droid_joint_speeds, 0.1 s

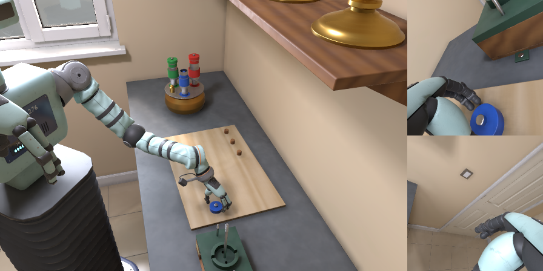R joints 124 67 -70 70 135 -121 73, 497 -263 632, 0 0 -100, 100 0 0, 81, tips 13 -10 103, 18 89 104, 3 90 105. L joints 31 16 -7 76 37 -78 30, 580 232 33, 0 0 -100, -100 9 0, 53, tips 13 -6 105, 20 -71 105, 5 -72 105. Torso joints 353. Base. Camera 841 -446 920, -33 71 -62, 91 42 0

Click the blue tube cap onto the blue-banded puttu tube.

[0.00, 0.00, 0.00, 0.00, 0.00, 0.00, 0.00, 0.00, 0.000, 0.000, 0.000, 0.000, 0.000, 0.000, 0.000, 0.000, 0.000, -0.01, -0.01, -0.01, -0.04, -0.02, 0.06, -0.02, 0.45, 0.000, -0.014, 0.000, 0.000, 0.024, 0.000, 0.000, 0.024, 0.000, 0.000, 0.000, 0.000, 0.00]
